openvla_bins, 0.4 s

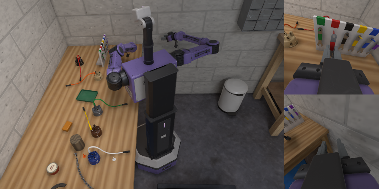R 203 -539 1881, -65 -14 75, 67 -57 47, 36. L -289 -388 1843, -95 19 25, 3 -74 68, 14. Base. Camera 1186, -6 -67 -74

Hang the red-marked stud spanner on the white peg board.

128 128 128 128 128 128 98 117 129 129 128 127 127 24 128 128 128
